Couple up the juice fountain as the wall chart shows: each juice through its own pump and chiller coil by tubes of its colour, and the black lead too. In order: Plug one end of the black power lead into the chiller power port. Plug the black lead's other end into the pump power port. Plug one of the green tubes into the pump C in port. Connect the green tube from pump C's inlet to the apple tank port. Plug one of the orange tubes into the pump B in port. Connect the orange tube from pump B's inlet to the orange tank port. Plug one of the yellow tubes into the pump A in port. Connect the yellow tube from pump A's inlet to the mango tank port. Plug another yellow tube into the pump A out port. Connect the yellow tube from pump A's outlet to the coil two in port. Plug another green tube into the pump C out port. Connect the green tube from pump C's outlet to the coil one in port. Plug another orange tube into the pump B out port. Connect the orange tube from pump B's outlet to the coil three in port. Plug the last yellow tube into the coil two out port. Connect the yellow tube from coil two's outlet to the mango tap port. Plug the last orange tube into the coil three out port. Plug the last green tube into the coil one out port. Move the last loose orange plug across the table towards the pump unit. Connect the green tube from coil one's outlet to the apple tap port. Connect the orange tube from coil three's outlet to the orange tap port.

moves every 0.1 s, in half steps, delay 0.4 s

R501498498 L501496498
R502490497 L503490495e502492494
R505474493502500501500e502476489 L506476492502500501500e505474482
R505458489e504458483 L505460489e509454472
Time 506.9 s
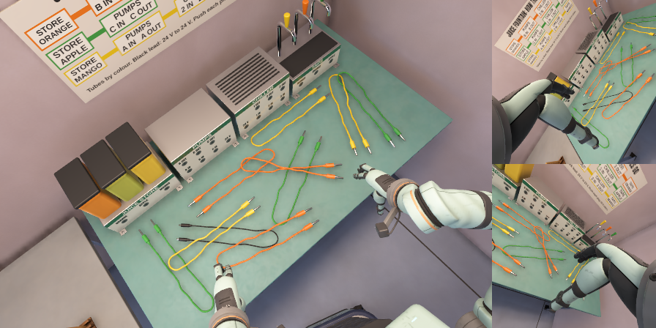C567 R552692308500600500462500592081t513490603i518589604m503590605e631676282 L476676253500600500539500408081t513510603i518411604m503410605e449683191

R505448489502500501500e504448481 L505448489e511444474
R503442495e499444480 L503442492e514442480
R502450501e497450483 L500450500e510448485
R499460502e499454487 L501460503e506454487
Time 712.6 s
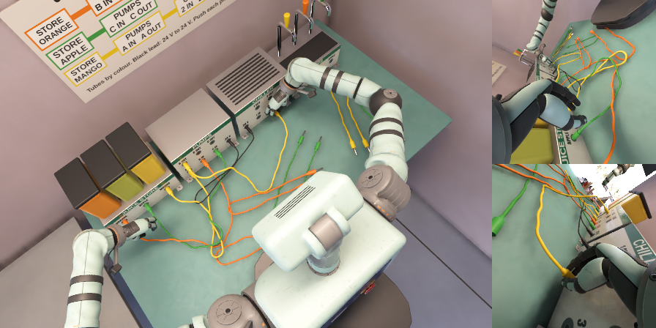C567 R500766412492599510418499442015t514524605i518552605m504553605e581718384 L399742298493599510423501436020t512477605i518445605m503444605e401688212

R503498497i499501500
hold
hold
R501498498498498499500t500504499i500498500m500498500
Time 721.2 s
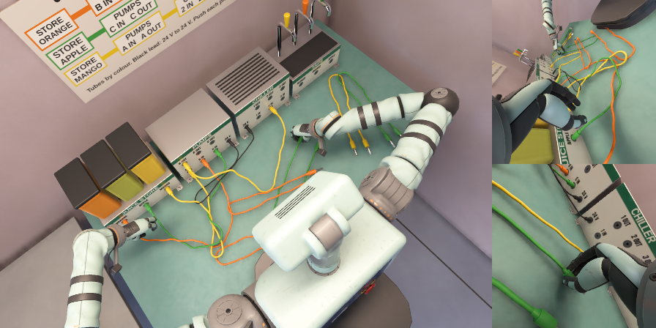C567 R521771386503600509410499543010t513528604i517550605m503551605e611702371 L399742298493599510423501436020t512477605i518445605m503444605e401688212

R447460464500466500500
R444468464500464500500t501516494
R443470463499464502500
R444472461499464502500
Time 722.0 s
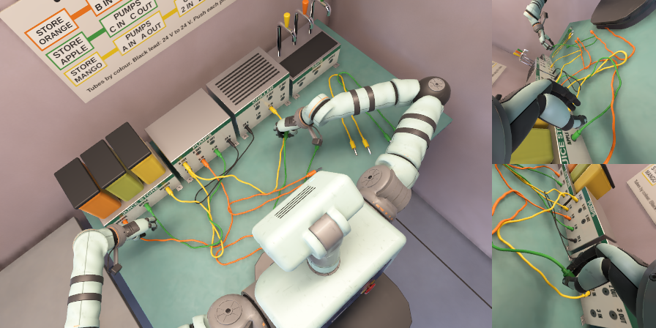C567 R508746377501599510401499515010t513528604i517550605m503550605e602697377 L399742298493599510423501436020t512477605i518445605m503444605e401688212

R423500480500466500500
R418508483502464501500
R413512485500464503500
R412514487500466503500
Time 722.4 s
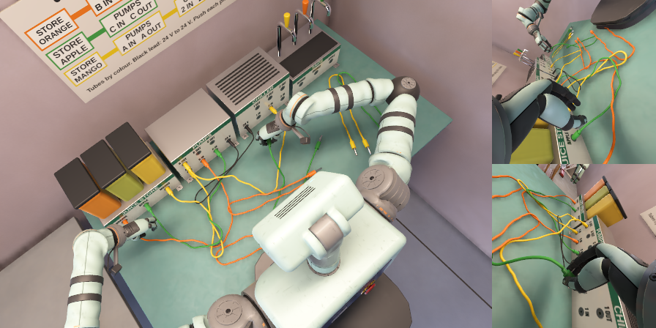C567 R491741369498600510401499483010t512528604i517550605m503551605e586705384 L399742298493599510423501436020t512477605i518445605m503444605e401688212

R417516491502468501500
R425518493502472501500
R446518496500480503500
R469518503500490503500
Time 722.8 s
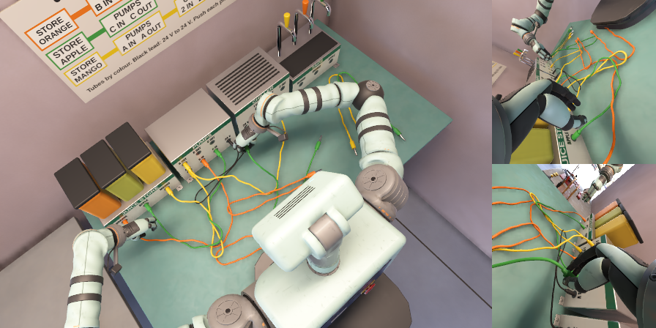C567 R472743365496600508410500457010t512528604i517550605m503551605e564712387 L399742298493599510423501436020t512477605i518445605m503444605e401688212

R488514505
R499506504502500501500
hold
hold
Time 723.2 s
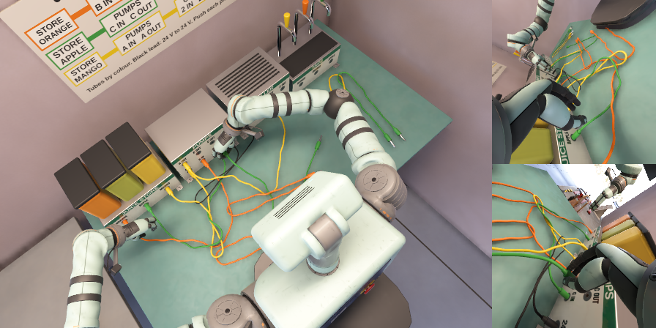C567 R456747363494600507421500438010t512528604i517550605m503551605e546717384 L399742298493599510423501436020t512477605i518445605m503444605e402688212

hold
hold
hold
hold
hold
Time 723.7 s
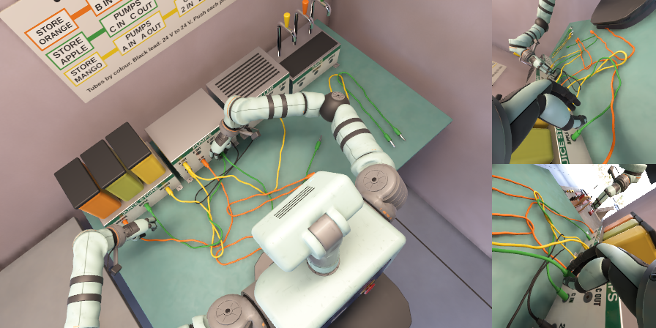C567 R454750364493599508422500437010t512528604i517550605m503551605e544718384 L399742298493599510423501436020t512477605i518445605m503444605e402688212

hold
hold
hold
hold
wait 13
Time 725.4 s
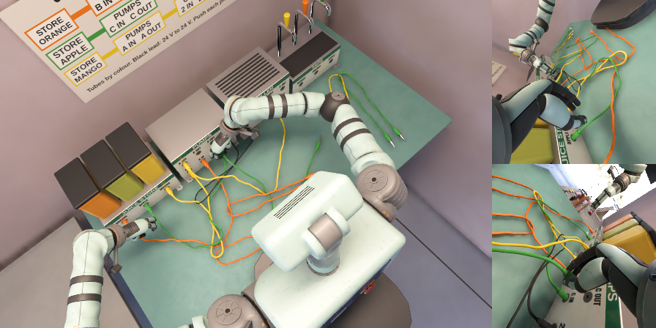C567 R454750364493599508422499437010t512528604i517550605m503551605e544718384 L399742298493599510423501436020t512477605i518445605m503444605e402688212

hold
hold
hold
hold
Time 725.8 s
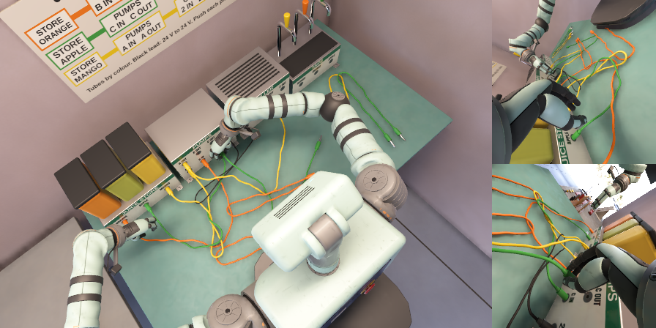C567 R454750364493599508422499437010t512528604i517550605m503551605e544718384 L399742298493599510423501436020t512477605i518445605m503444605e402688212

hold
hold
hold
hold
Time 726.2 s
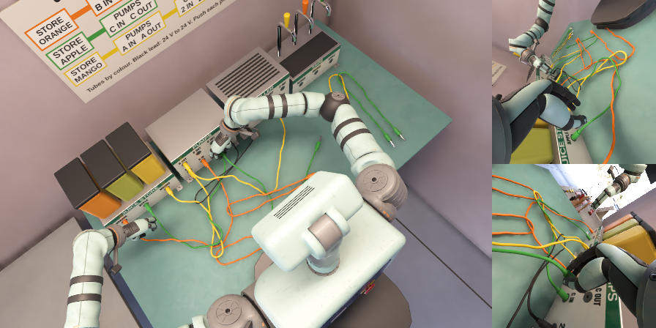C567 R454750364493599508422499437010t512528604i517550605m503551605e544718384 L399742298493599510423501436020t512477605i518445605m503444605e402688212

hold
hold
hold
hold
hold
hold
Rt501516494m500493497
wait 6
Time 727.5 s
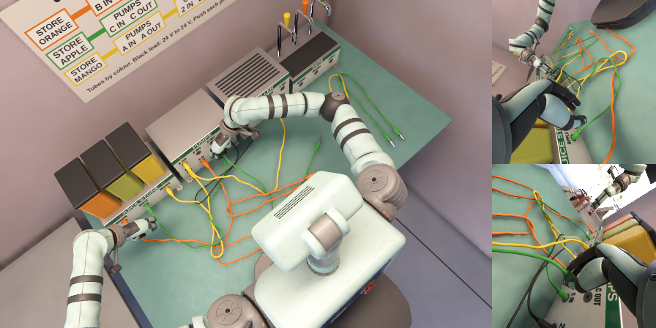C567 R454750364493599508422499437010t512528604i517550605m503551605e544718384 L399742298493599510423501436020t512477605i518445605m503444605e402688212

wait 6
R500498503494500498500
R495496509493502496500
R491496514495502496500
R490498515
R491498514
R493496512
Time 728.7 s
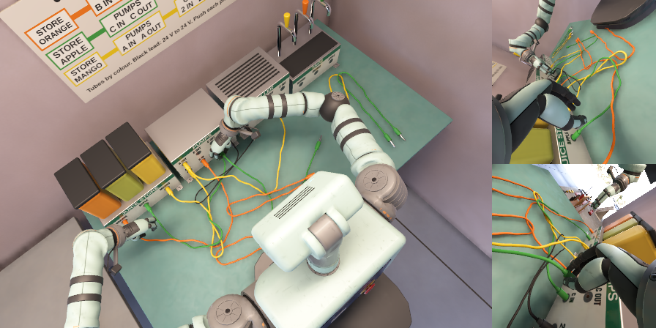C567 R454750364493600507422499437010t511528604i517550605m503551605e544718384 L399742298493599510423501436020t512477605i518445605m503444605e402688212

R496496507
hold
hold
hold
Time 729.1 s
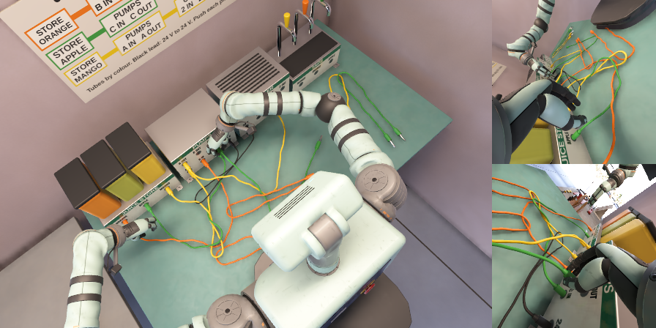C567 R451750367496600503422499438010t511528604i517550605m503551605e541718383 L399742298493599510423501436020t512477605i518445605m503444605e402688212

R499498504
R495498509t503527487i499483492m501489494
R493496512t505537478i499475487m501485492
R491496514t505537477i499474486
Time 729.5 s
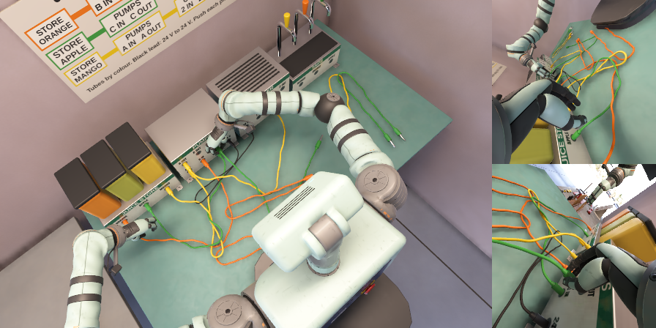C567 R451750368496600504422499438010t512528604i517550605m503550605e541718383 L399742298493599510423501436020t512477605i518445605m503444605e402688212

R490498515t506538477i500473486m502484492
R487498518
R488498521
R486500523t504539475m503487493
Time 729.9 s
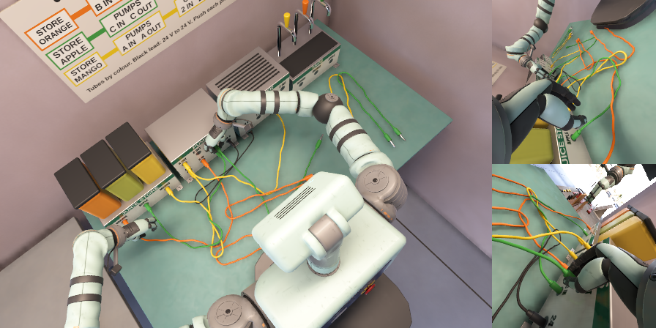C567 R449750370496600504422499438008t512529604i516550605m502550605e539717382 L399742298493599510423501436020t512477605i518445605m503444605e402688212

hold
R497498510
hold
hold
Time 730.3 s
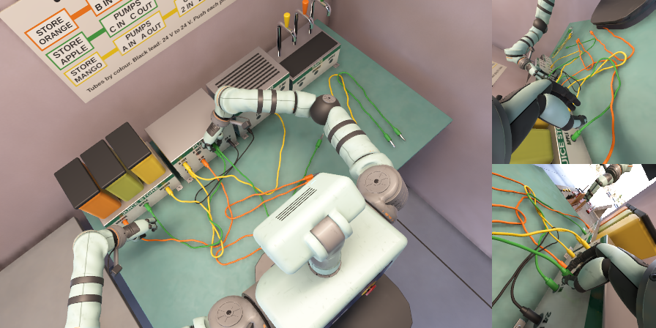C567 R447750372496600503422499437008t515529604i519549605m501549604e537717381 L400742298493599510423501436020t512477605i518445605m503444605e401688212

R501498506t503531484i498479490m503489495
R503498503t500512496i499493497m501497498
Rt500499500i501500500m499500500
Rt500499500i501501500m499501500
Rt500499500i500501500m499501500
